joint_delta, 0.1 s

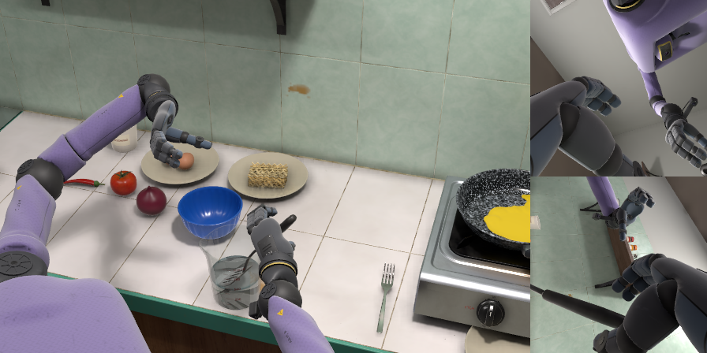R joints 104 6 -96 89 -27 -19 80, 551 206 258, 71 60 -37, -27 72 64, 53, tips 16 6 105, 26 75 107, 7 75 107. L joints 89 74 -53 79 -8 94 47, 453 376 366, 49 -84 -23, 80 54 -27, 83, tips 16 11 104, 26 -92 107, 7 -92 107. Torso joints 275. Camera 56 -820 1181, 34 74 -57, 90 -44 -3

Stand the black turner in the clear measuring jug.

R538573483618544459484513t500492500i500508500m500508500 Lt500500500i500500500m500500500
